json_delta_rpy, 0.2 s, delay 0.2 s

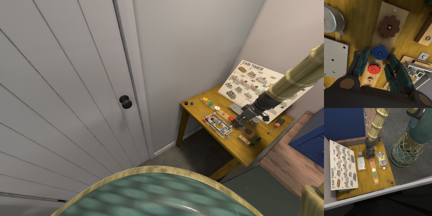R 650 -412 834, 13 12 -98, -66 75 0, 50. Camera 130 13 1413, 69 12 -72, 17 -98 0

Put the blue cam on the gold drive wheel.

{"arm": {"grip": 0.30}}
